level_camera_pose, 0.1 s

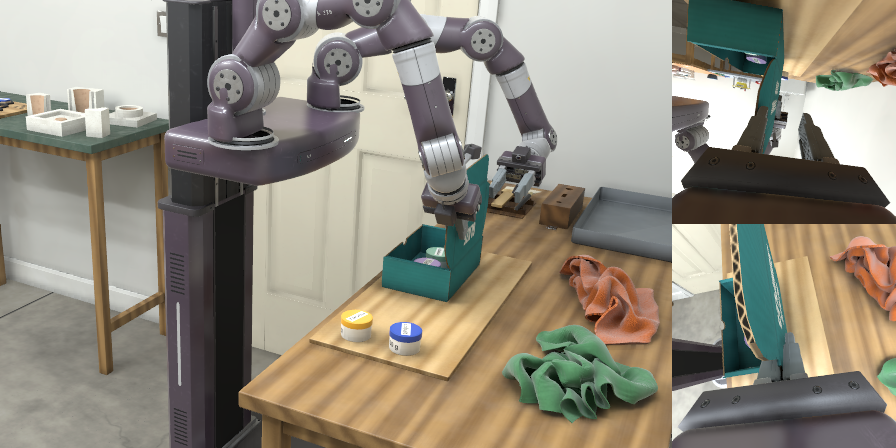R 252 512 1417, 28 78 55, 90 -1 -45, 7. L 378 495 1609, -47 32 -82, 87 -1 -50, 45. Base. Camera 660, 2 34 94, 100 -4 0
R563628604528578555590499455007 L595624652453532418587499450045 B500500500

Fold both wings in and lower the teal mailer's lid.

R563628604528578555589499455000 L589624653453532418587499450045
